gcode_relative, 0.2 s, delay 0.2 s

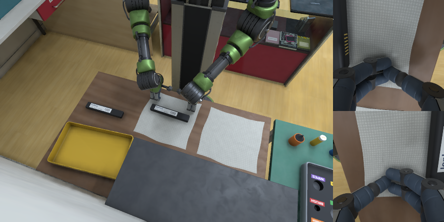R 230 -114 14, -1 0 -100, 100 -6 -1, 0, tips 0 -5 142, 12 5 144, -12 5 144. L 242 79 13, 0 0 -100, -100 5 0, 0, tips 0 2 140, 12 -5 143, -12 -5 143. Base. Camera 763 120 902, -45 -16 -88, -29 96 -2

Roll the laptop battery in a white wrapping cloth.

T1 G91 G1 X-5.7 Y0.9 Z0.8 A0.0 B0.0 C0.0 S9.5
T1 M100 (thumb) 0.0 -9.6 4.2
T1 M100 (index) 0.0 11.0 3.6
T1 M100 (middle) 0.0 7.9 3.0
T2 G91 G1 X-4.8 Y0.0 Z1.4 A-0.1 B0.3 C0.0 S9.9
T2 M100 (thumb) 0.0 9.5 4.7
T2 M100 (index) 0.0 -9.7 3.5
T2 M100 (middle) 0.0 -7.3 3.2
